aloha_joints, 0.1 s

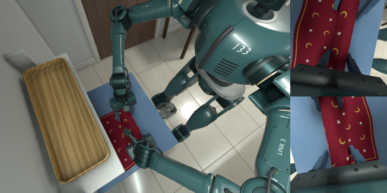R joints 68 34 -90 97 -107 58 -28, 461 -49 793, 11 37 -92, 99 1 12, 67. L joints 88 32 -117 88 -68 50 -44, 463 89 797, -11 -36 -92, -99 -1 12, 48. Torso joints 368. Base. Camera 528 186 1503, -26 -35 -90, -87 49 5
[1.545, 0.554, -2.034, 1.536, -1.186, 0.875, -0.771, 0.44, 1.179, 0.590, -1.564, 1.701, -1.860, 1.020, -0.484, 0.61, 0.368, 0.000, 0.000, 0.000]

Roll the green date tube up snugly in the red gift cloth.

[1.486, 0.497, -1.975, 1.363, -1.025, 1.059, -0.880, 0.36, 1.152, 0.632, -1.595, 1.818, -2.121, 0.946, -0.346, 0.61, 0.368, 0.000, 0.000, 0.000]
